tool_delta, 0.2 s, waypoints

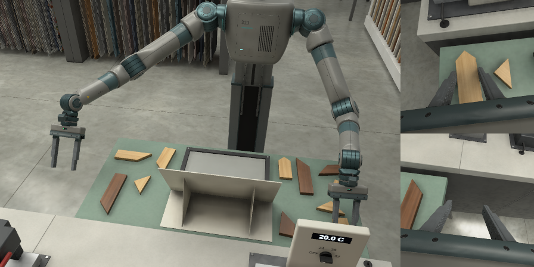R -550 997 1078, -12 79 -60, -98 0 20, 76. L 533 1086 837, -6 83 -56, -99 0 11, 54. Base. Camera 1953, 0 61 79, 100 0 0

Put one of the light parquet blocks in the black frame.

R500500500 L502499482499499500494 B500500500
